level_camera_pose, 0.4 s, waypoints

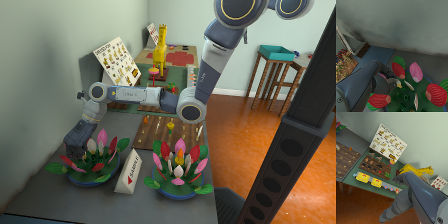R 385 204 1110, 0 100 0, -95 0 33, 96, tips 15 -12 123, 21 106 124, 4 106 125, -13 107 122, -28 104 102. L -289 504 499, -1 100 3, 62 -1 78, 0, tips 15 -40 125, 24 -54 126, 7 -55 125, -10 -41 62, -22 -40 56. Base. Camera 604, 3 53 85, 100 -5 0
R596551527500600500405500533096t500500500i500500500m500500500r500500500l500500500 L428626375499600503562499578000t500500500i500500500m500500500r500500500l500500500 B500500500

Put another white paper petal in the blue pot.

L428629375499600503562499578000t500495499i500501499m500501500l500501500
